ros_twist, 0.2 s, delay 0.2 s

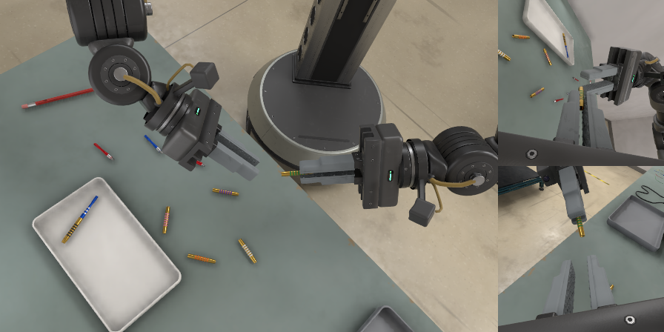R 636 -332 127, 30 84 -45, 89 -8 45, 16. L 644 -249 140, 6 -97 -25, -54 -24 81, 6. Camera 875 -381 636, -42 9 -90, -4 99 11

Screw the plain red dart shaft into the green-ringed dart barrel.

right_twist: {linear: {x: -0.131, y: -0.209, z: -0.072}, angular: {x: -0.31, y: 0.77, z: -0.58}}
right_gripper: {position: 0.016}
left_twist: {linear: {x: 0.000, y: 0.000, z: 0.000}, angular: {x: -0.07, y: 1.02, z: 0.30}}
left_gripper: {position: 0.000}
